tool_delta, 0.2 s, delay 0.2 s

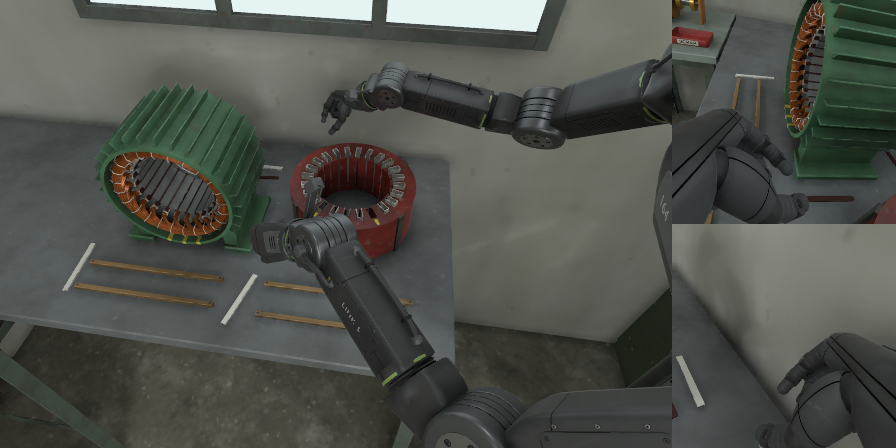R -18 607 858, -47 87 -11, -42 -11 90, 19, tips 13 18 105, 12 61 105, 5 37 62, -8 34 56, -17 33 50. L -102 572 502, 6 66 75, 99 -16 6, 10, tips 12 -23 104, 13 -55 105, 5 -37 62, -8 -34 56, -18 -33 50. Base. Camera 742, 0 75 67, 100 0 0

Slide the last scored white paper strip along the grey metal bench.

R432482531524486518499t500500500i500500499m500500500r500500500l500500500 L500500500500500500499t500500501i500500500m500500500r500500499l500500500 B500500500
